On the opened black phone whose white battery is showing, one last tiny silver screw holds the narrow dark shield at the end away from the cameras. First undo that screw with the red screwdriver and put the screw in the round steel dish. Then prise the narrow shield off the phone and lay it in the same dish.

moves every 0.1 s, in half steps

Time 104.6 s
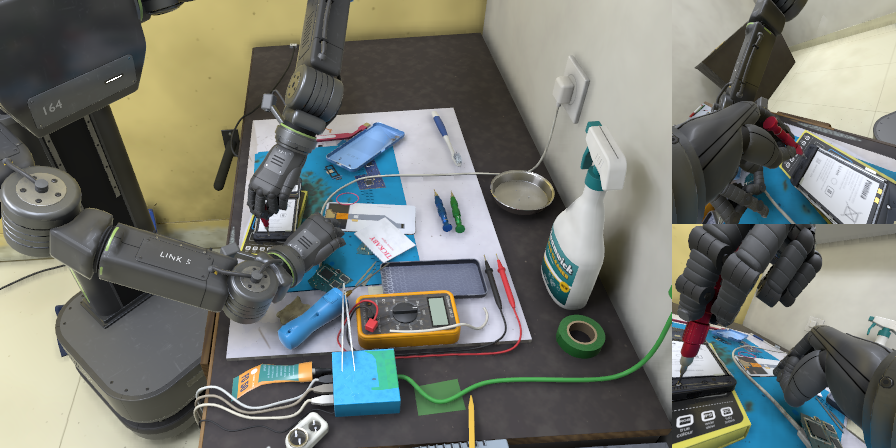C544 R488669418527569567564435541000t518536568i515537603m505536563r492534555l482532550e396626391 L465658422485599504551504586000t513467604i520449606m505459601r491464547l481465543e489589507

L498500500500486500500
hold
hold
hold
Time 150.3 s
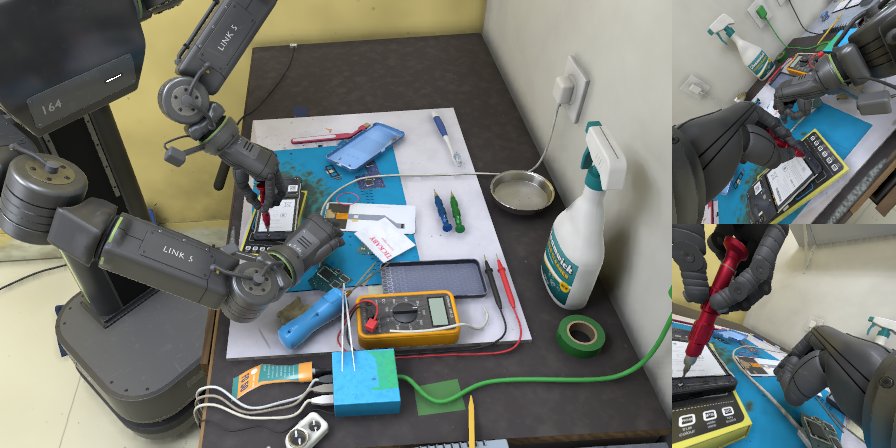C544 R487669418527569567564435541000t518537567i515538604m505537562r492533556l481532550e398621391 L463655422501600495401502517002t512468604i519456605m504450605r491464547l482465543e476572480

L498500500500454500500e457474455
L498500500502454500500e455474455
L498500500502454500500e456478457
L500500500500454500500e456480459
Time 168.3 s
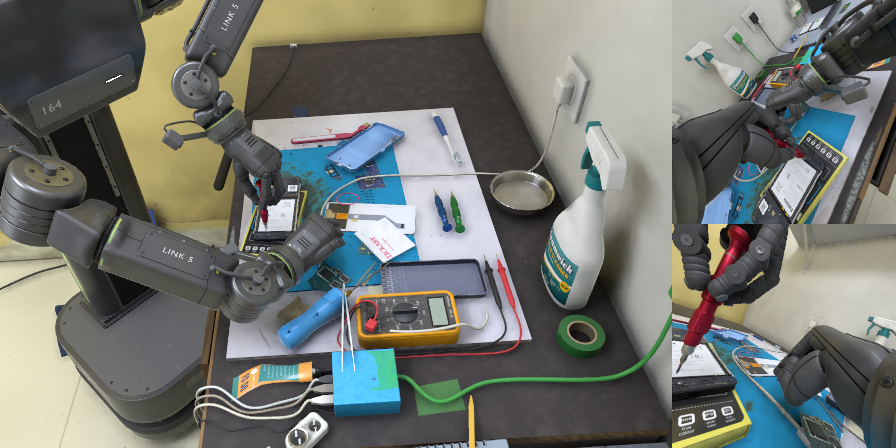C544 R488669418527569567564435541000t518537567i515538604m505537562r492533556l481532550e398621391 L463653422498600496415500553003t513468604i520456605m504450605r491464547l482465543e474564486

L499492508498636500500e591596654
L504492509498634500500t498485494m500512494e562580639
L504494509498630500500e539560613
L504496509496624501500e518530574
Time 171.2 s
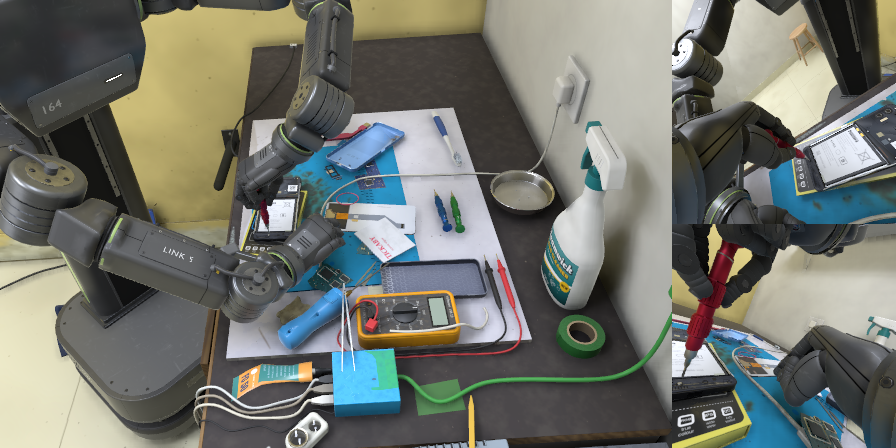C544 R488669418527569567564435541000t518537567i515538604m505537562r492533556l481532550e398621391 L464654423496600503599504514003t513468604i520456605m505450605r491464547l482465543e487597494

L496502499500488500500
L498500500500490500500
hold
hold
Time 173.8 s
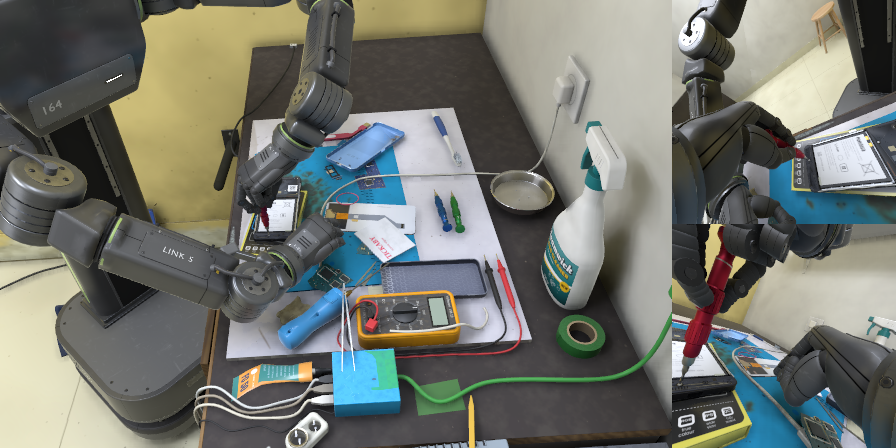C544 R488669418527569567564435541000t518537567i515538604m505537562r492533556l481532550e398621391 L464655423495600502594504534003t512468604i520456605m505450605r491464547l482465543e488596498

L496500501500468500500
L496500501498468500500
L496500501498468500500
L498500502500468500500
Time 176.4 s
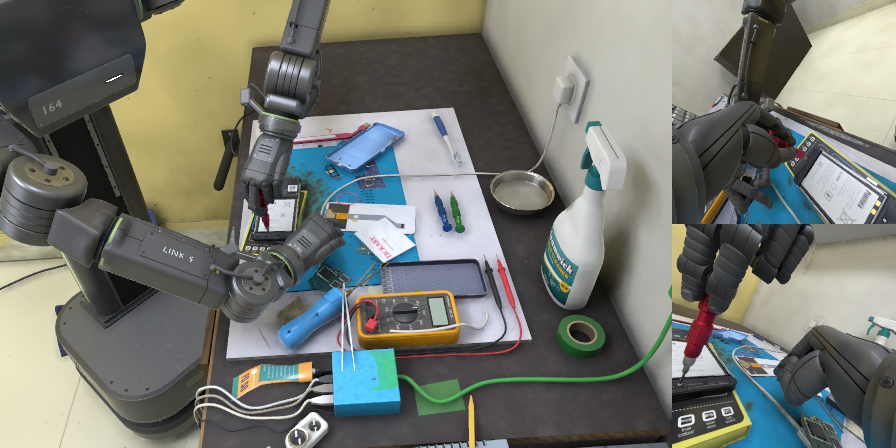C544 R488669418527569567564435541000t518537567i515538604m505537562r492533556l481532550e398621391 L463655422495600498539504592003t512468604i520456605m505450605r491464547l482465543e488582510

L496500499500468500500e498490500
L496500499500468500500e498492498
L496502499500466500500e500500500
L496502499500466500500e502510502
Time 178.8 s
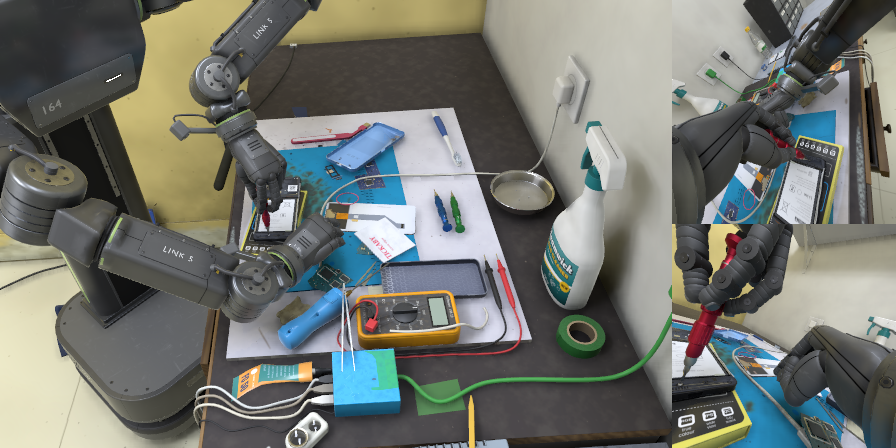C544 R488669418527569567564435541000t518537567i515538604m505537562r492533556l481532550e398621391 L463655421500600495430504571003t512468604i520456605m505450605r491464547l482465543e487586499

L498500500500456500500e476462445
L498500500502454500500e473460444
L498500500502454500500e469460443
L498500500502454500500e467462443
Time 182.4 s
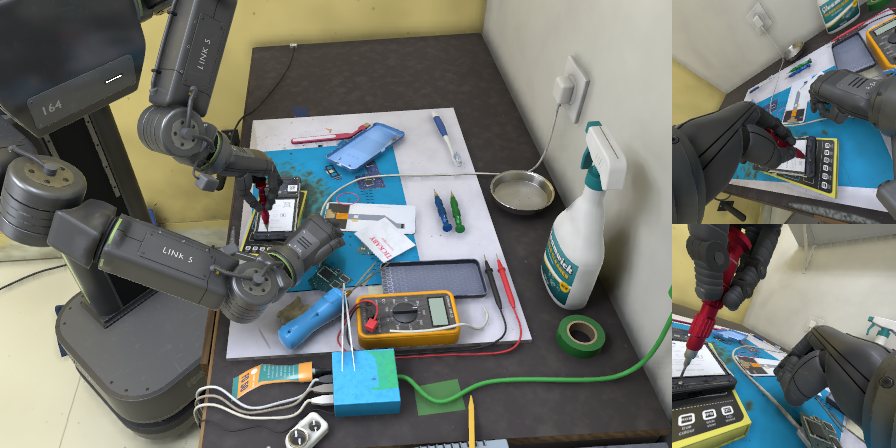C544 R487669418527569567564435541000t518537567i515538604m505537562r492533556l481532550e398621391 L464654421504600499414503449003t513468604i520455605m505450605r491464547l482465543e458563464

L496494503500572500500
L496496503500596500500e526478544
L496498503500614500500e550488562
L496498503500626500500e583514588
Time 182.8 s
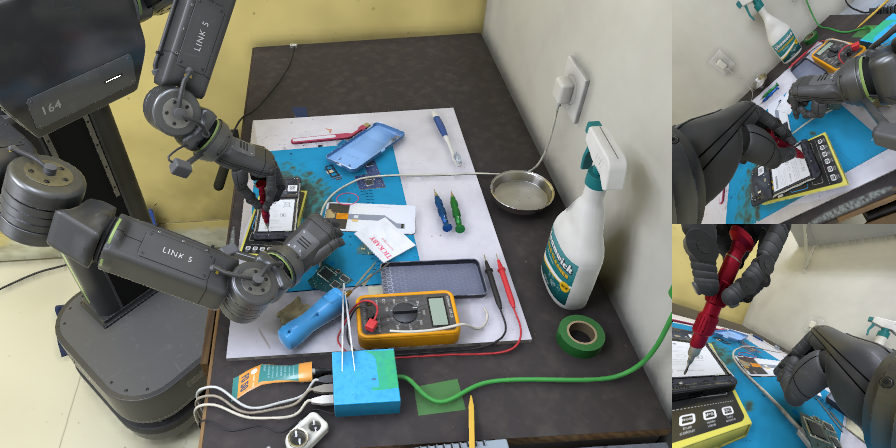C544 R487669418527569567564435541000t518537567i515538604m505537562r492533556l481532550e398621391 L464654421503600497400503499003t513468604i520455605m505450605r491464547l482465543e461560471

L494498503498630500500e594526605
L494496503498632500500e608554624
L494494503498632500500e612580644
L497492505498632500500e601598650
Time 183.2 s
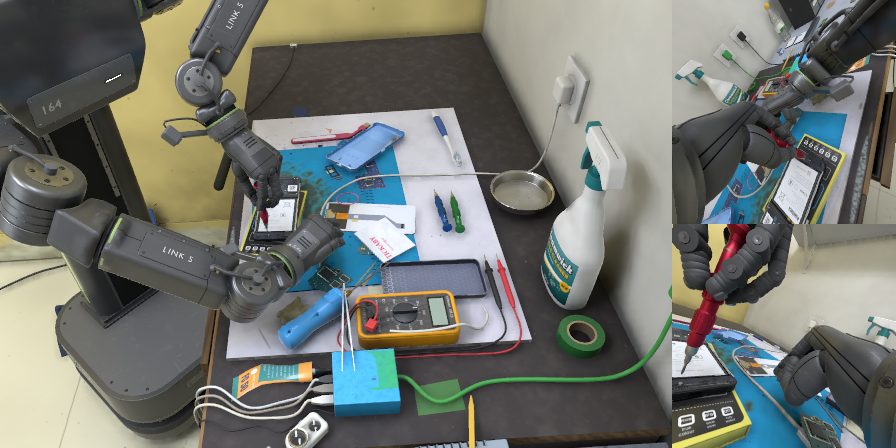C544 R488669418527569567564435541000t518537567i515538604m505537562r492533556l481532550e398621391 L462653421500600496424502565003t513468604i520455605m505450605r491464547l482465543e477566488

L499492506498632500500e577590644
L503494508498632500500e551574625
L501496506498632500500e529548590
L503496504496622501500e512522553
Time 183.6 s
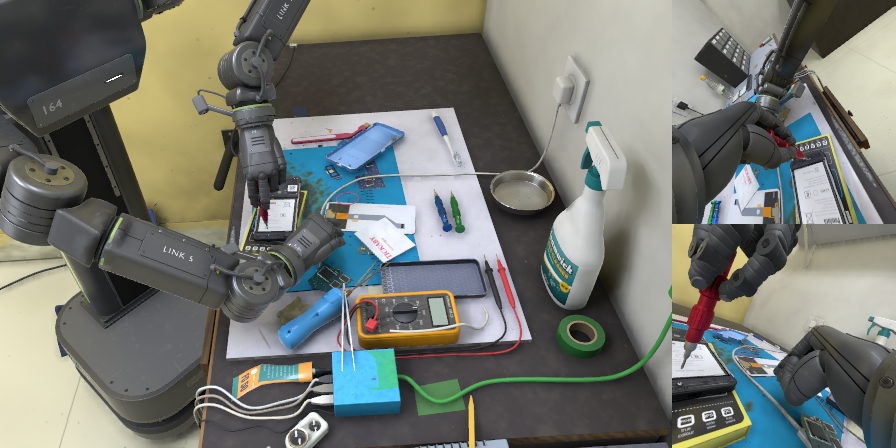C544 R488669418527569567564436541000t518537567i515538604m505537562r492533556l481532550e398621391 L462653423497600499486501599003t513468604i520455605m505450605r491464547l482465543e487578508

L504496497494608501500t499486495i499503499m499513494e512536530
L505494495494602501500e518572519
L503496495496608503500
L500500500498620502500
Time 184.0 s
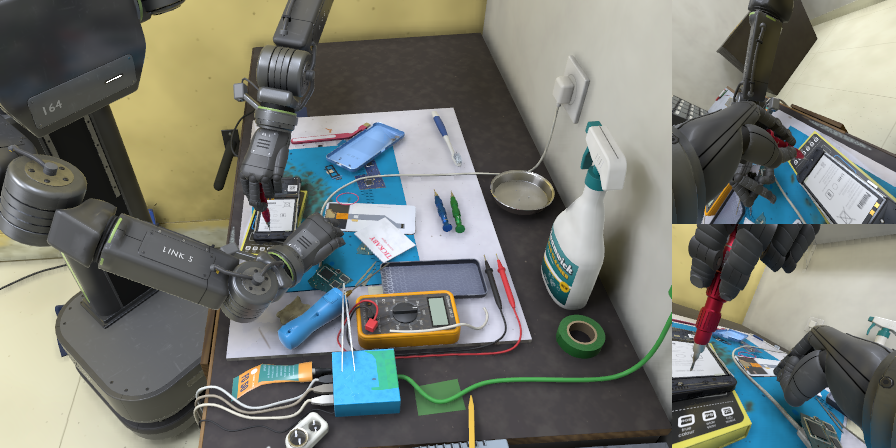C544 R488669418527569567564435541000t518537567i515538604m505537562r492533556l481532550e398621391 L464653422497600500542501591003t513468604i520456605m504450605r491464547l482465543e489586513

L498502502497630505500
L496504501497630505500e498568423
Re504502509 L496504501497616505500e491536416
L496504501498596502500
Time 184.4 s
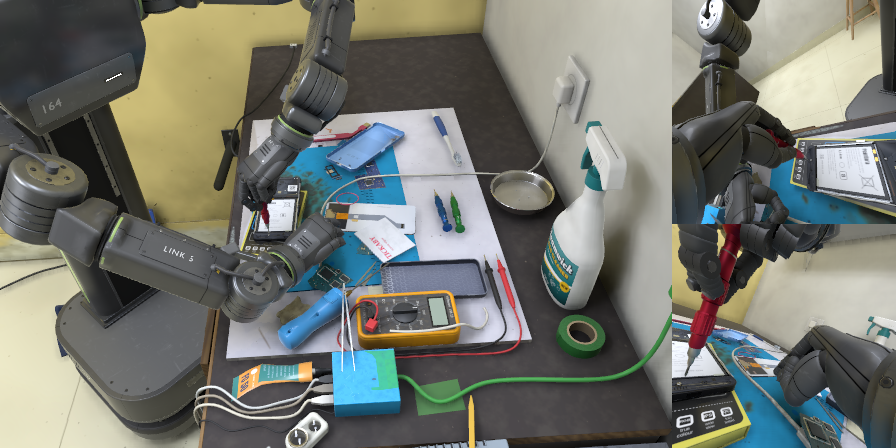C544 R488669418527569567564435541000t518537567i515538604m505537562r492533556l481532550e398621391 L464654423495600502590503544003t513468604i520456605m504450605r491464547l482465543e490598504

L498504500498570500500
L498502500498546500500t498485494m500512495
L498504500
hold
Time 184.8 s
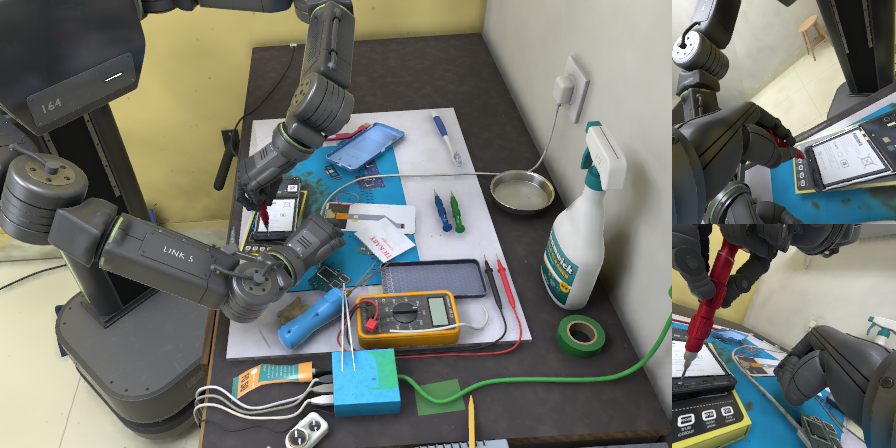C544 R488669418527569567564435541000t518537567i515538604m505537562r492533556l481532550e398621391 L464654423495600502598504520003t513468604i520456605m504450605r491464547l482465543e488599496

hold
hold
L498500500
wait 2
L496500501
hold
L496500503
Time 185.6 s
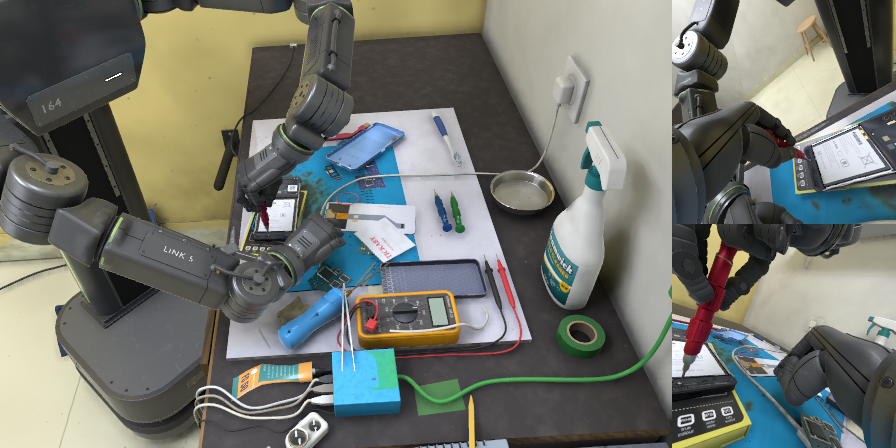C544 R488669418527569567564435541000t518537567i515538604m505537562r492533556l481532550e398621391 L464655423495600502598504520003t513468604i520456605m504450605r491464547l482465543e488600496

L498500502
hold
L498500500t497486495
hold
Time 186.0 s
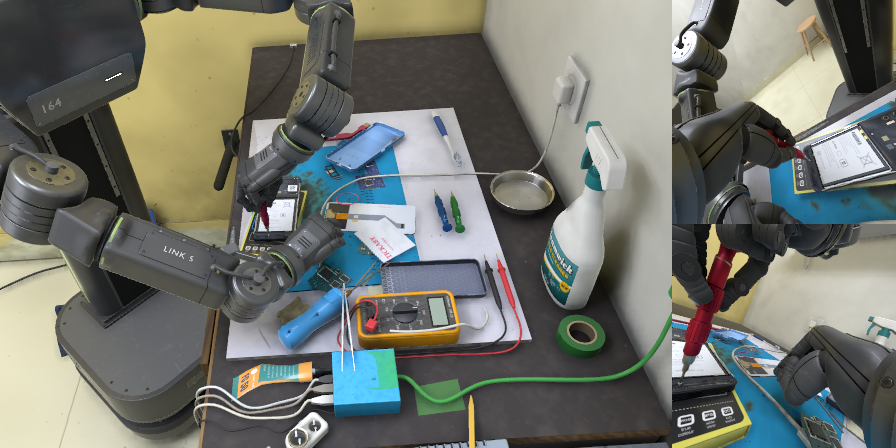C544 R488669418527569567564435541000t518537567i515538604m505537562r492533556l481532550e398621391 L464655423495600502598504520003t513468604i520456605m504450605r491464547l482465543e488600496

hold
L498500500
L498502500
L498502500500496500500
L498502500500490500500
L498502500500482500500
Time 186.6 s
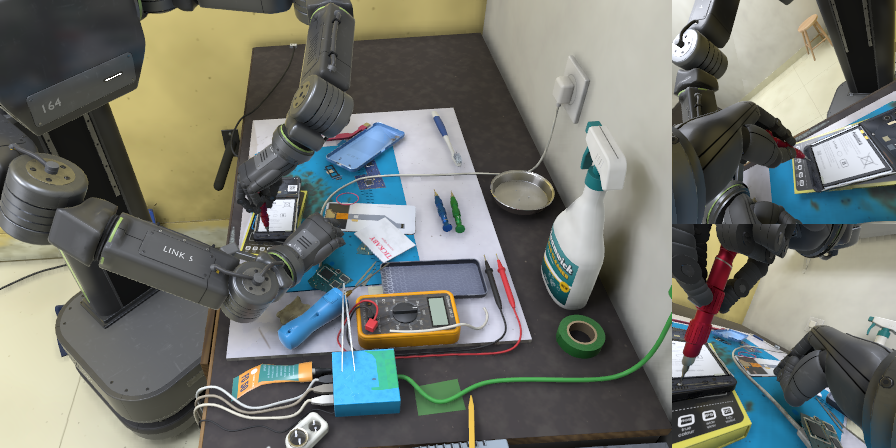C544 R488669418527569567564435541000t518537567i515538604m505537562r492533556l481532550e398621391 L464655423495600502598504521003t512468604i520456605m504450605r491464547l482465543e488600496

Re503504504 L496502501502474500500e503492518
L496502501502470500500
L496502503500468500500
L498502502500468500500
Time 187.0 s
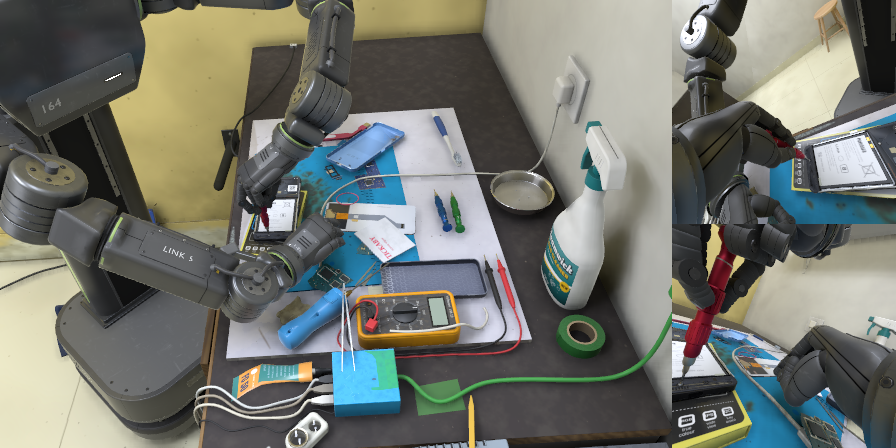C544 R488669418527569567564435541000t518537567i515538604m505537562r492533556l481532550e398621391 L463655423495600502593504535003t512468604i520456605m504450606r491464547l482465543e489599500

L498502500500468500500
L498502500500468500500
L496502501500468500500
L498502500500466500500
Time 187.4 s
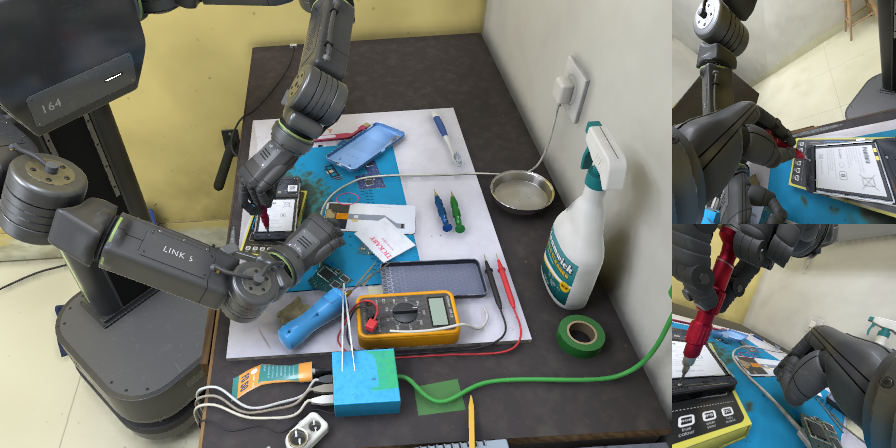C544 R488669418527569567564435541000t518537567i515538604m505537562r492533556l481532550e398621391 L463655422495600501586504551003t512468604i520456605m504450606r491464547l482465543e490598504

L496502501500466500500
L498502500500466500500e502486520
L498502500500468500500
L496502501500468500500
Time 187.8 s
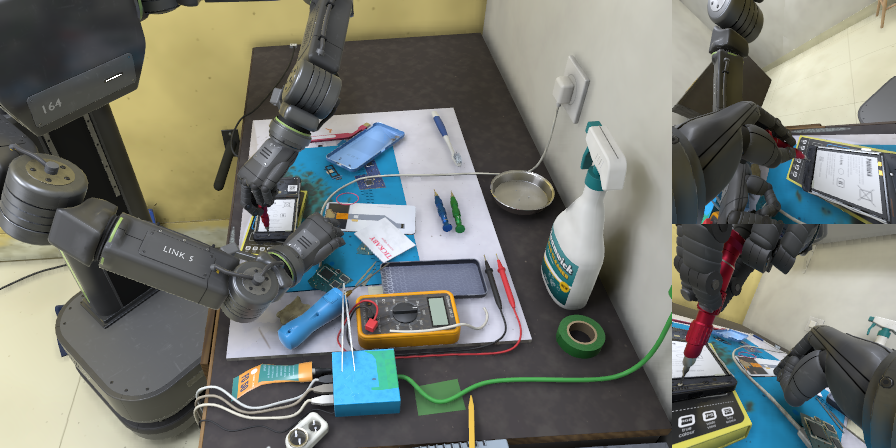C544 R488669418527569567564435541000t518537567i515538604m505537562r492533556l481532550e398621391 L463655422495600500575504566003t512468604i519456605m504450606r491464547l482465543e490596507

L496502501500468500500
L496500501500468500500
L498502500500468500500
L496502501500468500500
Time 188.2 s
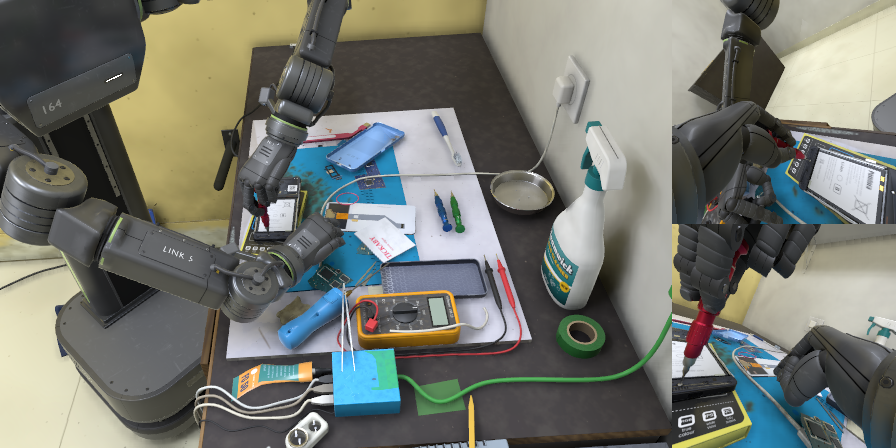C544 R488669418527569567564435541000t518537567i515538604m505537562r492533556l481532550e398621391 L463655422495600499563504577003t512468604i519456605m504450606r491464547l482465543e490594510

L498502500500468500500
L496502501500472500500e497474505
L496502501500476500500
Lt498486494i500502499m500513493
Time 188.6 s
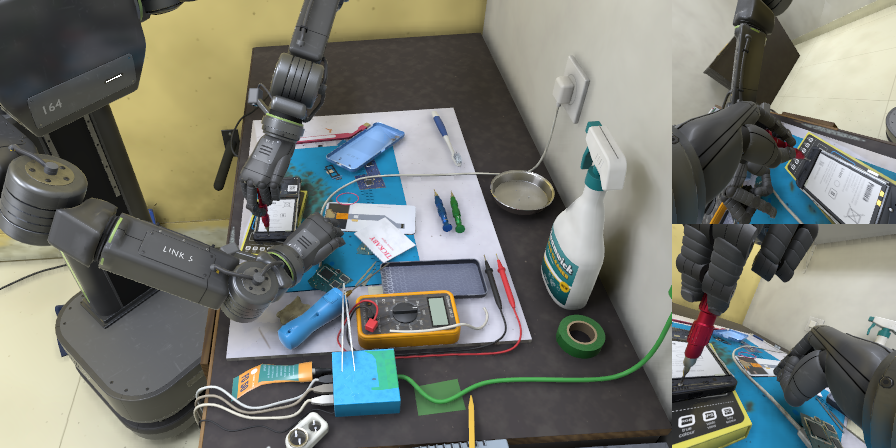C544 R488669418527569567564435541000t518537567i515538604m505537562r492533556l481532550e398622391 L463655422495600498550504586003t512468604i519456605m504450606r491464547l482465543e490590512

hold
hold
hold
L498500502
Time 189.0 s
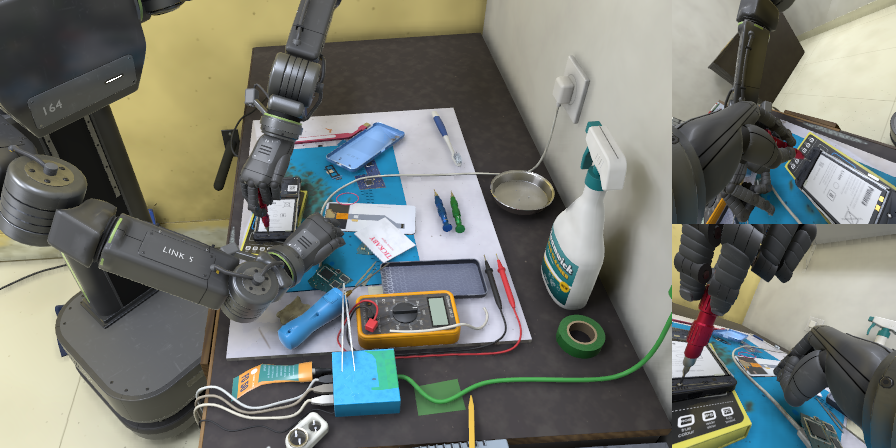C544 R488669418527569567564435541000t518537567i515538604m505537562r492533556l481532550e398622391 L463655422495600498547504588002t512468604i520457605m503450605r491464547l482465543e489589512

hold
L498500502502496500500
L496502501502492500500
L496502501500484500500
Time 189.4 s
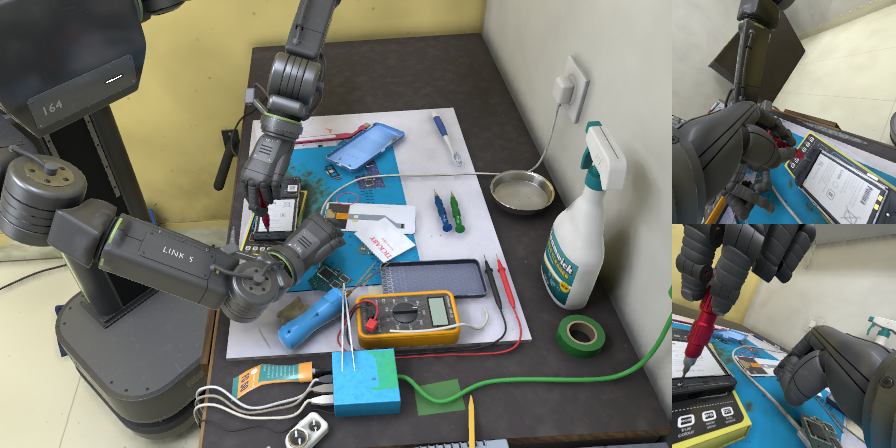C544 R488669418527569567564435541000t518537567i515538604m505537562r492533556l481532550e398621391 L463655422495600498546504589002t512468604i520457605m503450605r491464547l482465543e489588512

L496500501500476500500
L498500500500470500500
L498500500500468500500e498484500
L496500499500466500500
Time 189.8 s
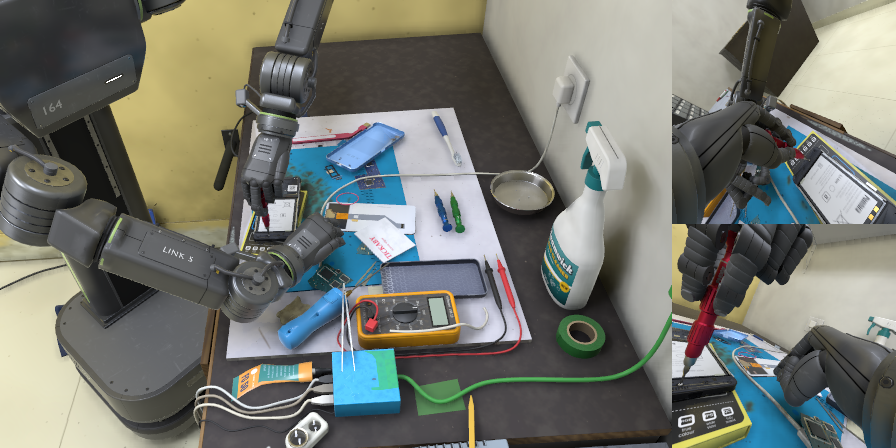C544 R488669418527569567564435541000t518537567i515538604m505537562r492533556l481532550e398622391 L463655422495600498533504594002t512468604i520457605m503450605r491464547l482465543e489584512

L496500499500466500500
L496500499500466500500
L496502499500466500500
L498502500500466498500
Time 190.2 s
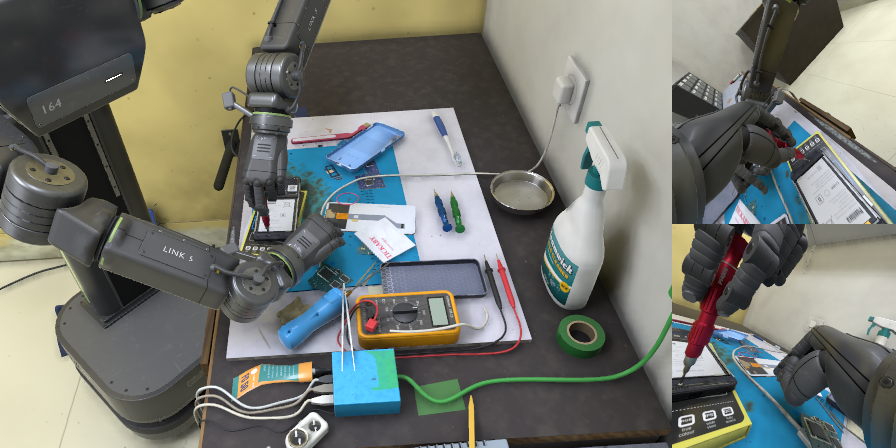C544 R488669418527569567564435541000t518537567i515538604m505537562r492533556l481532550e398621391 L463655422495600497517504598002t512468604i520457605m503450605r491464547l482465543e488582512

L498502500500466498500
L498500500500466500500
L498500498500466500500
L498500498500466500500
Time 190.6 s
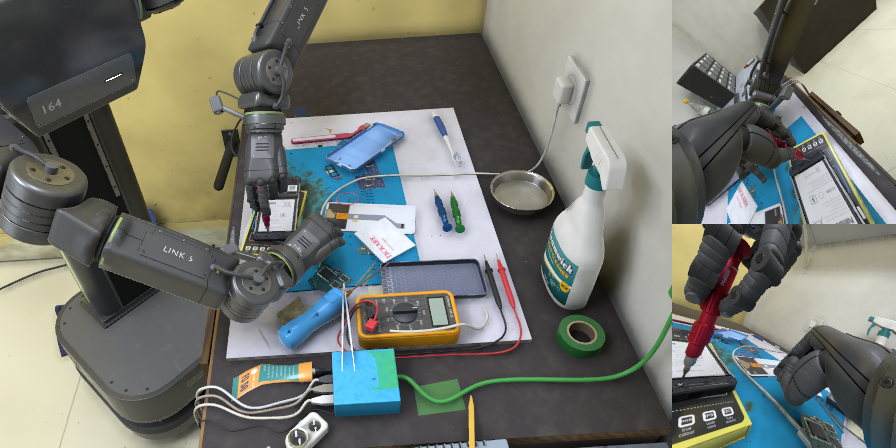C544 R488669418527569567564435541000t518537567i515538604m505537562r492533556l481532550e398621391 L463655422496600496496504600002t512468604i520457605m503450605r491464547l482465543e489584512

L498500498500466500500
L498500500500466500500
L498500500500466500500
L498500500500464500500
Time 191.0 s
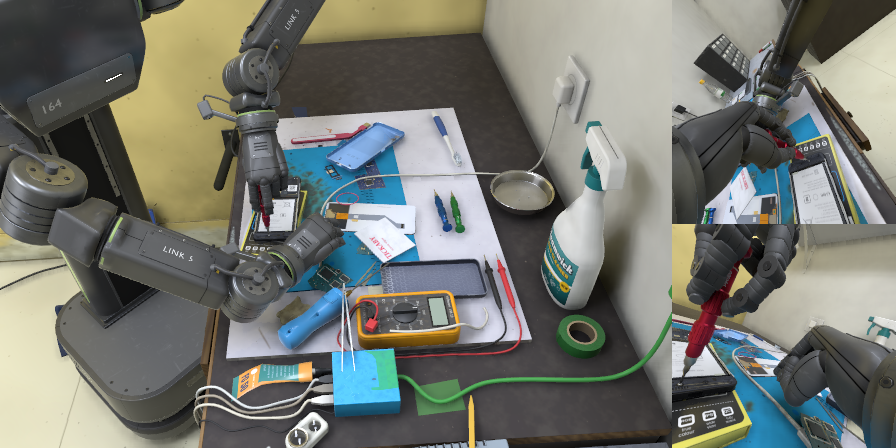C544 R488669418527569567564435541000t518537567i515538604m505537562r492533556l481532550e398621391 L463655422497600495478504597002t512468604i520457605m503450605r491464547l482465543e489587511

L498502498500464500500e498504476
L498500498500464500500
L498500498502464498500
L498500500502464498500
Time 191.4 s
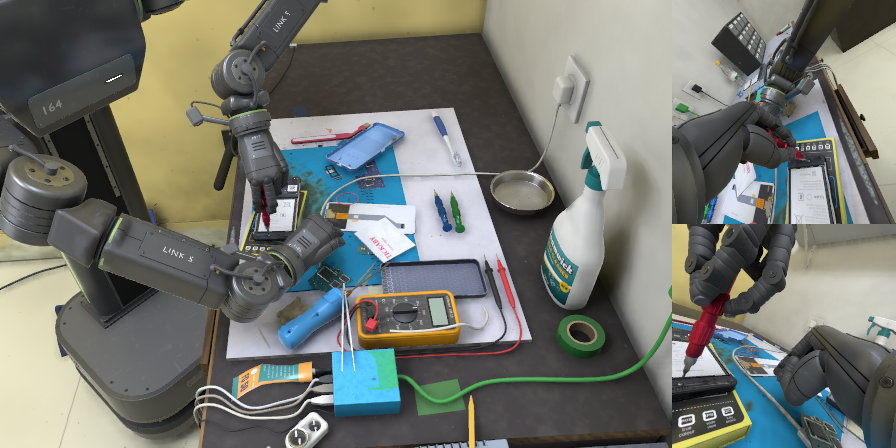C544 R488669418527569567564435541000t518537567i515538604m505537562r492533556l481532550e398622391 L463655421498600495459504591002t512468604i520457605m503450605r491464547l482465543e489587508

L498502500502462500500
L498500500500462500500e493500465
L498500500500460500500
L496500501500460500500
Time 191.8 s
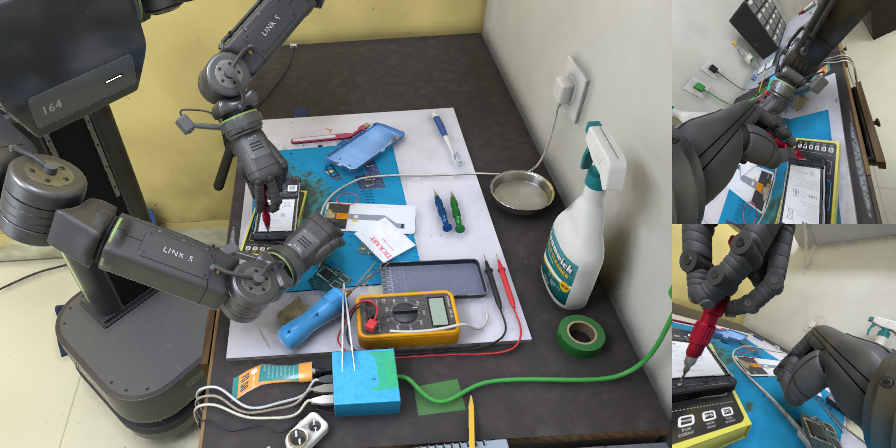C544 R488669418527569567564435541000t518537567i515538604m505537562r492533556l481532550e398621391 L463655421499600495441504581002t512468604i520457605m503450605r491464547l482465543e488587503

L496502501500458500500e490492457
L496502501500456500500e485478450
L498500498500456500500e480468447
L498500498502454500500e475462442
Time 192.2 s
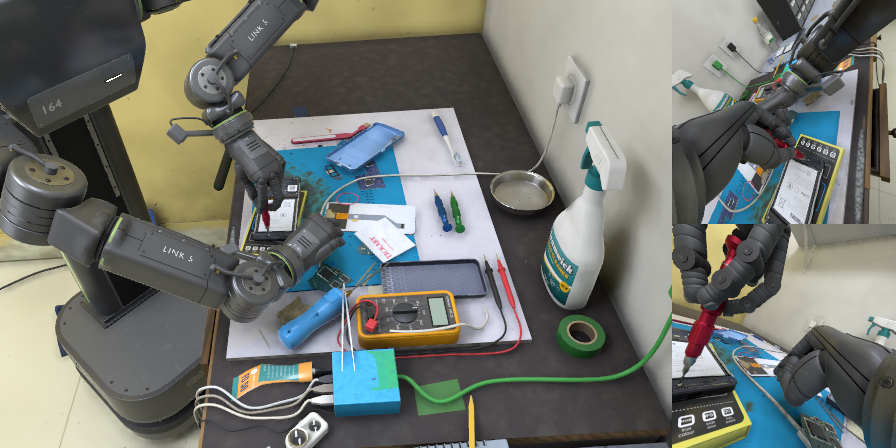C544 R488669418527569567564435541000t518537567i515538604m505537562r492533556l481532550e398621391 L463655421500600494424504565002t512468604i520457605m503450605r491464547l482465543e486585497

L500502500502454500500t497487494m502512494e471460442
L500502500502454500500e469460443
L500502500502454498500e465462441
L498500500500454498500t497486495m500512495e463464444
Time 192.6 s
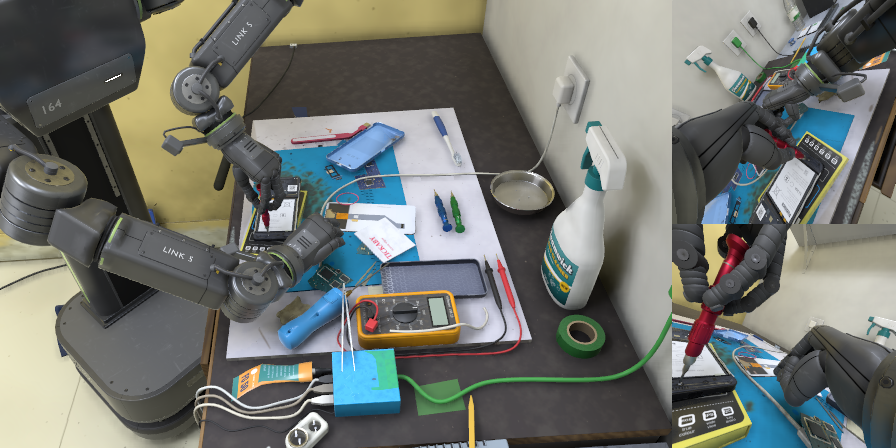C544 R487669418527569567564435541000t518537567i515538604m505537562r492533556l481532550e398621391 L463655421501600495410503544002t511468603i520457604m505449605r491464547l482465543e482578488

L498500500500454500500e462466446
L498500500500454500500e460466450
L500502500500454500500t500486495e458468451
L500502500502454500500e459474453
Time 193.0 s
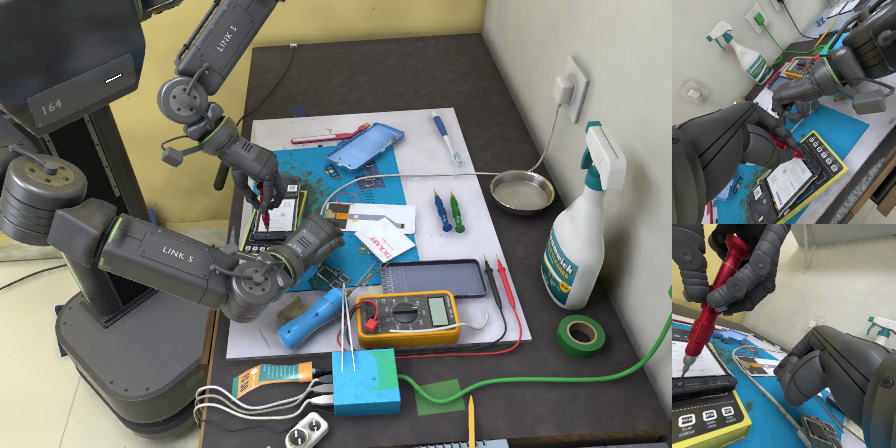C544 R487669418527569567564435541000t518537567i515538604m505537562r492533556l481532550e398622391 L463655421503600495402504520002t510468604i520458604m506449606r491464547l482465543e476572480

L500502500502454500500e461478456
L500502500500452500500e462480458
L498502500500452500500e462482460
L498502500500454500500t501486495m499513494e460482461
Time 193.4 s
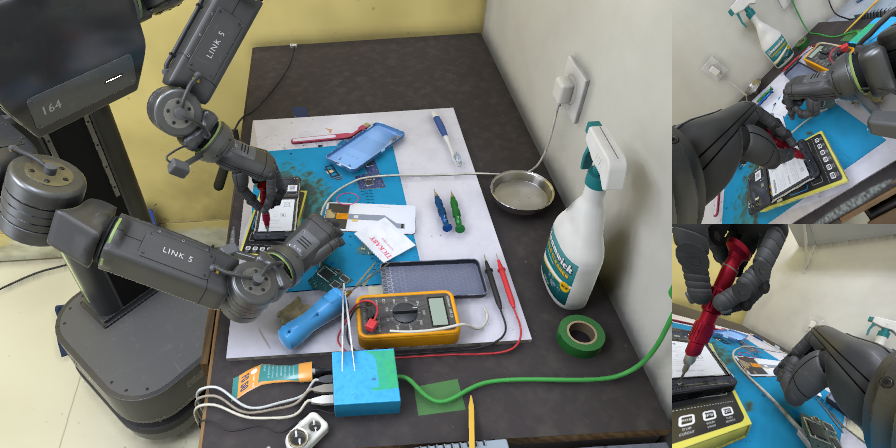C544 R487669418527569567564435541000t518537567i515538604m505537562r492533556l481532550e398621391 L464655421504600496400504495002t510468604i520458604m506449606r491464547l482465543e470569474

L498502500500454502500e463486464
L498502500500454502500e463488466
L500502500500454500500e464490468
L500502500500454500500e464492468
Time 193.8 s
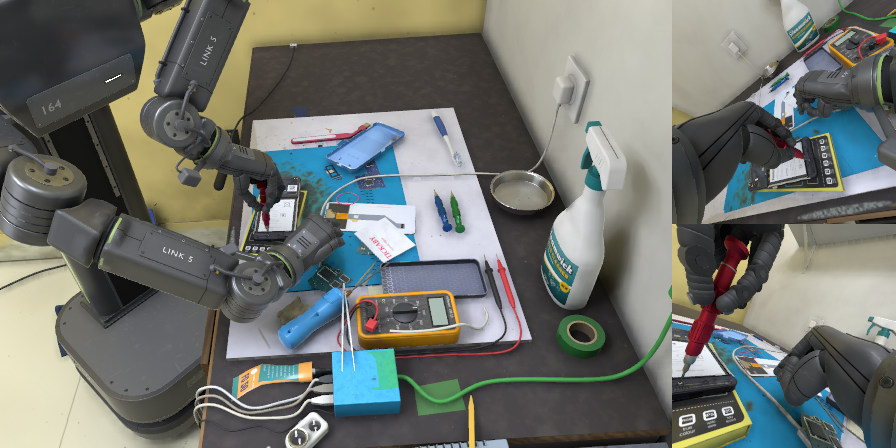C544 R487669418527569567564435541000t518537567i515538604m505537562r492533556l481532550e398622391 L464655421505600498405504470002t511468604i520458604m505449606r491464547l482465543e464566469

L500502500500454500500t502486495i499501500m499514493e466494470
L498502500500462502500
L498502500500474502500
hold
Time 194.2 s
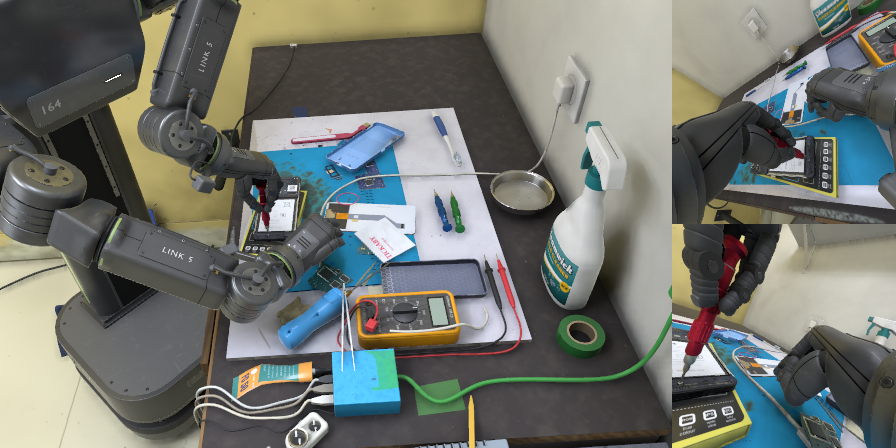C544 R487669418527569567564435541000t518537567i515538604m505537562r492533556l481532550e398621391 L464655421505600499413504450002t512468604i519457605m505449605r491464547l482465543e460565465

hold
L498502502500500500500
hold
hold
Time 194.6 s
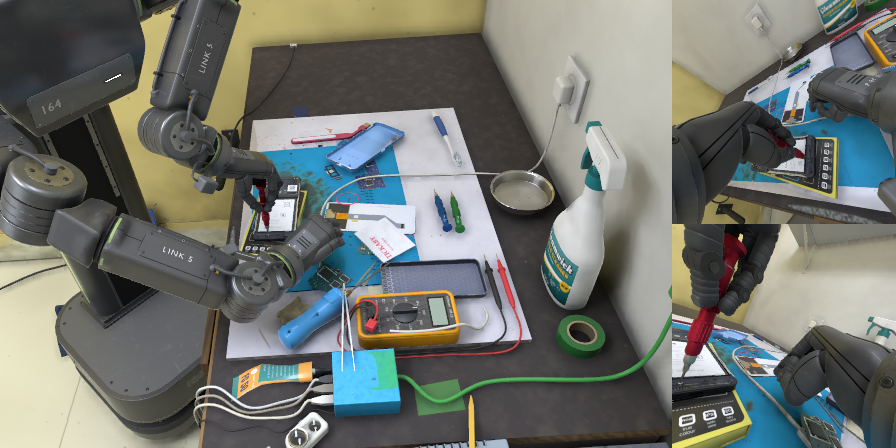C544 R487669418527569567564435541000t518537567i515538604m505537562r492533556l481532550e398621391 L464655421505600499415504448002t512468604i519457605m505449605r491464547l482465543e459565465

L500502500500494500500e491500494
L500502500500486500500e486498490
hold
hold
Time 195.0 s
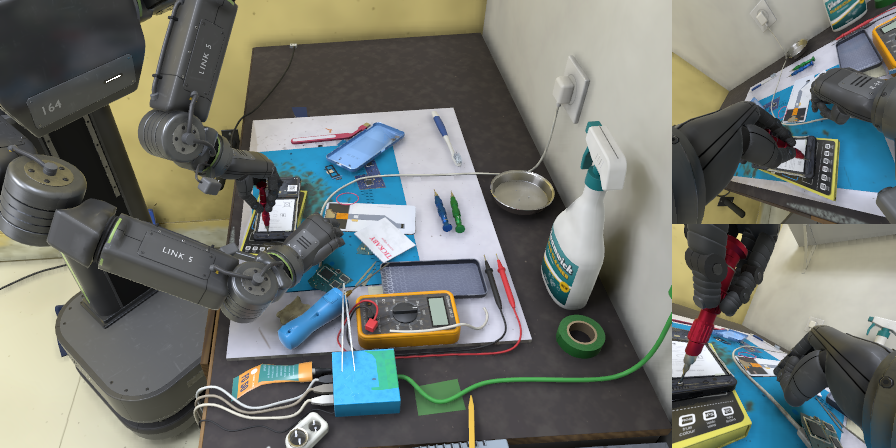C544 R487669418527569567564435541000t518537567i515538604m505537562r492533556l481532550e398621391 L464655421506600499418504443002t512468604i519457605m505449605r491464547l482465543e458565464

L498502500500496502500
hold
hold
hold
L498500500
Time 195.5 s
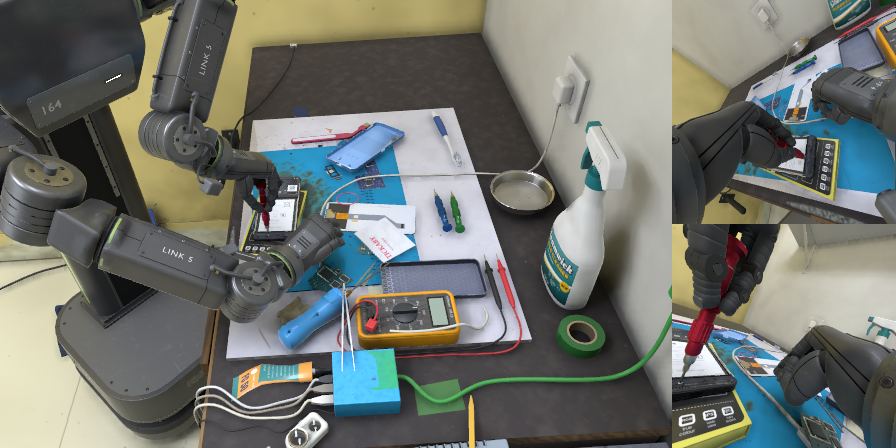C544 R487669418527569567564435541000t518537567i515538604m505537562r492533556l481532550e398621391 L464655421505600500418504442002t512468604i519457605m505449605r491464547l482465543e458565463

L498498500
L498494500
L498492502
L498488502e494490503
L498484502e492488503
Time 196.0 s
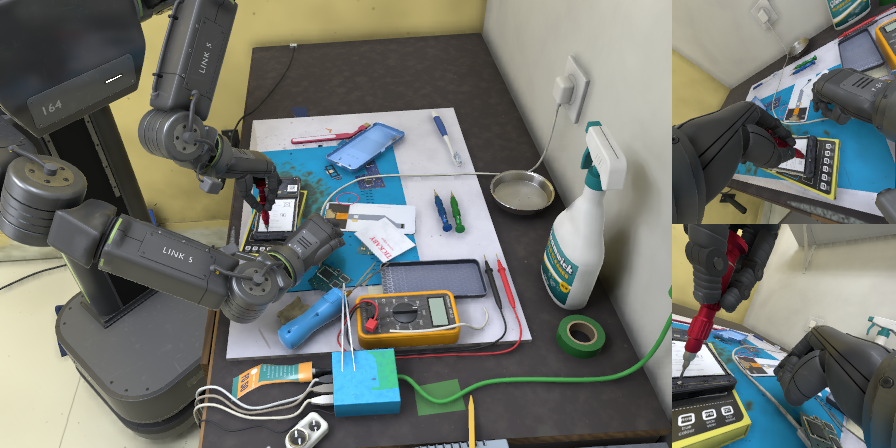C544 R488669418527569567564435541000t518537567i515538604m505537562r492533556l481532550e398621391 L464654421505600500418504442003t512468604i519456605m505449605r491464547l482465543e457564464

hold
hold
L500496500
hold
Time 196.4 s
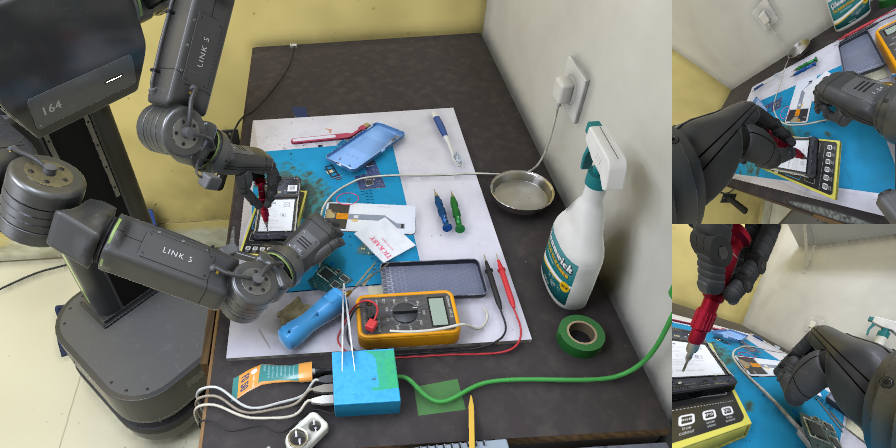C544 R487669418527569567564435541000t518537567i515538604m505537562r492533556l481532550e398621391 L464653421505600500418504442003t512468604i519456605m505449605r491464547l482465543e456563464

hold
hold
R496486499495500493500 L498494502500506500500
R493472493489498486500 L498492502500512500500
R485458486483498475500 L498488500500522500500
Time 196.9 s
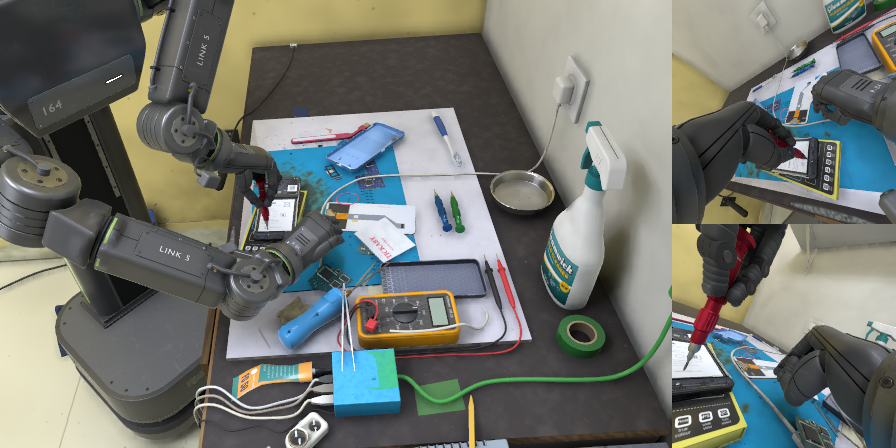C544 R487667417529570565562434543000t518537567i515538604m505537562r492533556l481532550e397620389 L464652421505600500416504445003t512468604i519456605m505449605r491464547l482465543e457562465

R480450479477496466500 L498486500500528500500
R473450474474496460500 L498484500500532500500
R469454473472496458500 L498484500498534500500
R467460474470496457500 L500486500498536500500
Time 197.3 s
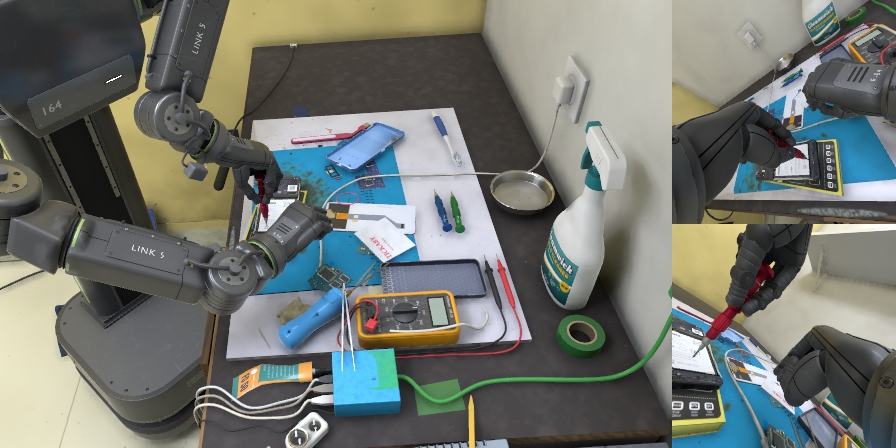C544 R484660413543571556546430554000t518537567i515538604m505537562r492533556l481532550e391615381 L464650421504600498408503461002t512468604i519456605m505449605r491464547l482465543e457559467

R467464474470496457500 L500486500500536500500
R467466474470494457500 L500488500500536500500
R464470472472494456500 L502486498500536500500e501482518
R463474474472494456500 L502488498500536500500
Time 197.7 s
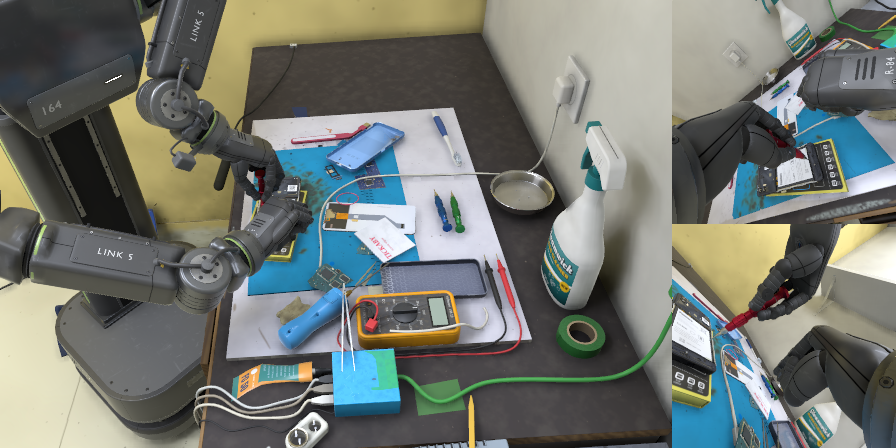C544 R479654408559567545528431567000t518537567i515538604m505537562r492533556l481532550e382612374 L464648420504600498402503480002t512468604i519456605m505449605r491464547l482465543e458557471

R463476474472496456500 L502488498500534500500
R462480481470496457500 L502488498500534498500
R461484485470496459500e453500476 L504488497500534500500e525500526
R462486491470496459500 L504488497500536500500e534508530
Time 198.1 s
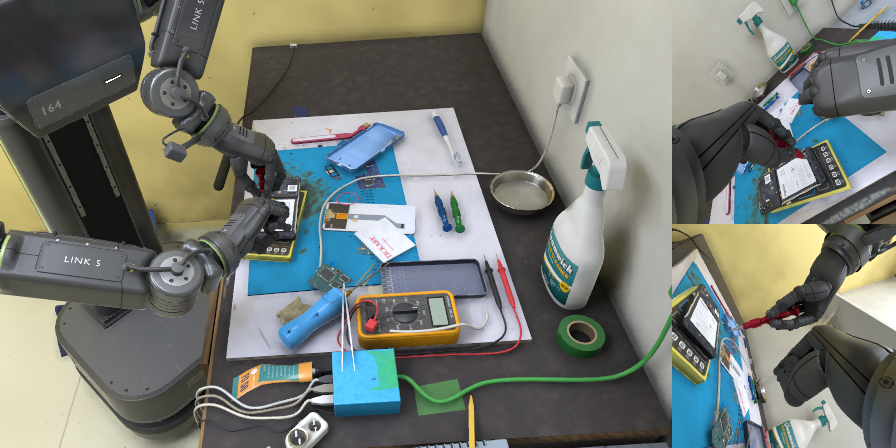C544 R474651404573558536511438578000t518537567i515538604m505537562r492533556l481532550e374612370 L465647420504600497400504499002t512468604i519456605m505449605r491464547l482465543e459554474

R460488493470496457500 L505488495500536500500e538510532
R461490497472496456500 L505490495498536500500e539514534
R461490499472494456500 L505490495498536500500e541518533
R460494503472494456500 L505490495498536500500e537516534
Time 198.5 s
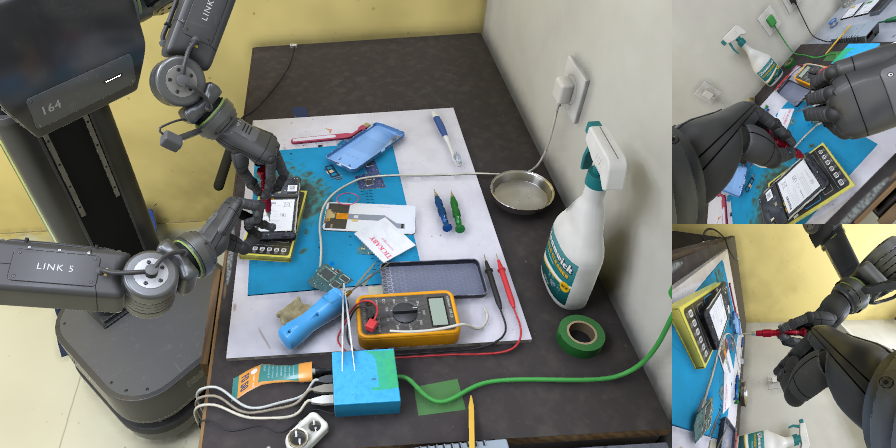C544 R469650403583547530497449586000t518537567i515538604m505537562r492533556l481532550e365614367 L465645419503600496401503516002t512468604i519456605m505449605r491464547l482465543e465556479

R460494505470494457500 L507488495500536500500
R459498512470496457500 L507488495500534500500
R460500515470496457500 L507490493500534500500
R459502522472496456500 L507490493500534500500e526512532
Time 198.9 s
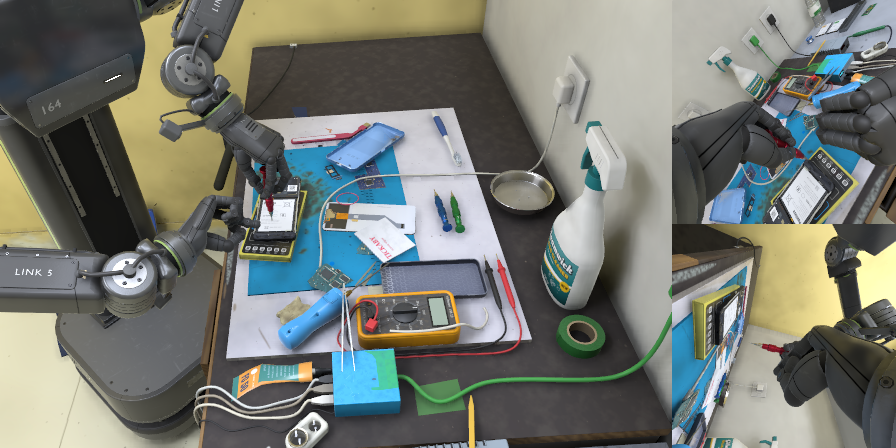C544 R462649404592528526484468593000t518537567i515538604m505537562r492533556l481532550e358617365 L467643417502600496407503537002t512468604i519456605m505449605r491464547l482465543e469557484

R460504526472496458500 L507490493498534500500e535524534
R459506530472496458500 L507490495498530500500e535528534
R459508534472496458500 L505492495498524498500e532528529
R465508531475496464500 L504494497500518498500e524526520
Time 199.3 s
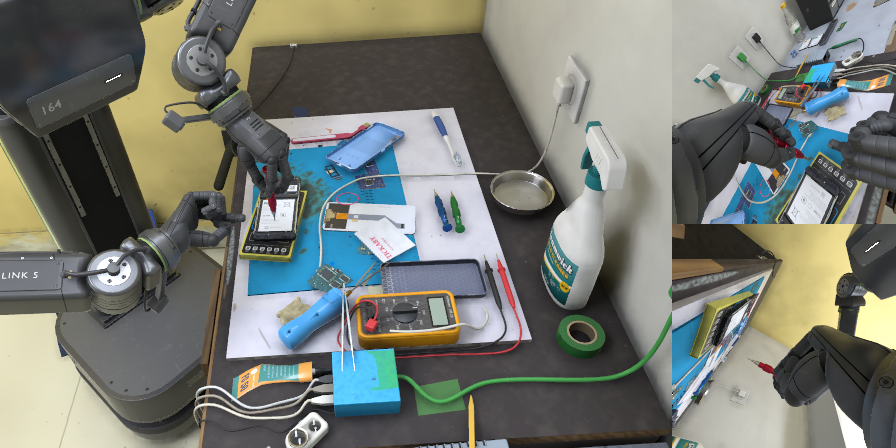C544 R456649409596510524477488597000t518537567i515538604m505537562r492533556l481532550e350622365 L468642416501600495414504551002t512468604i519456605m505449605r491464547l482465543e474560490

R472506525478496469500 L502496498500512500500
R479504518486496478500
R486502513489498486500
R491500508
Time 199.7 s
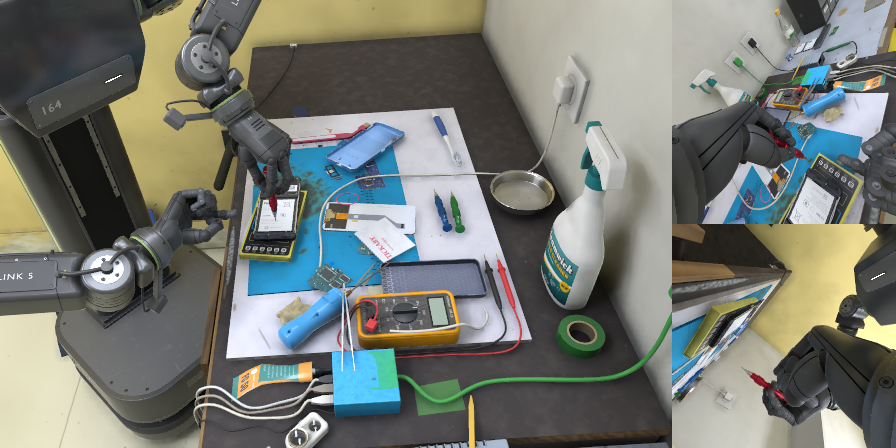C544 R453650411597501525475499597000t518537567i515538604m505537562r492533556l481532550e347625366 L468642416501600495416503555002t512468604i519456605m505449605r491464547l482465543e476562491

R495500505497500496500
hold
R498500502
Lt499486495m500514493
